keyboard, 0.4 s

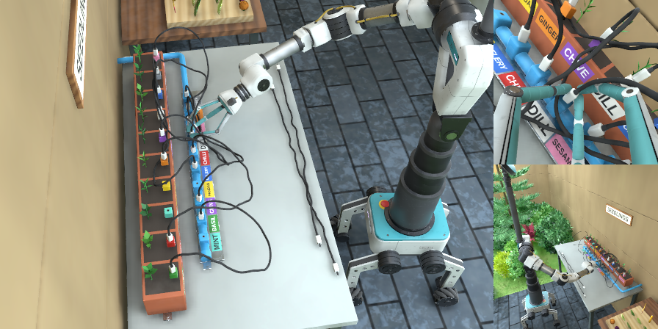R -190 1426 1271, -80 37 -48, -57 -17 81, 8, tips 0 -14 196, 9 4 195, -3 8 194. Base. Camera 2294, 0 78 62, 100 0 0

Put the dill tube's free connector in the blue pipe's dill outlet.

> d29 r19 w17 i1 l1 z13 thumb 0 -18 6 index 22 12 10 middle -23 13 9
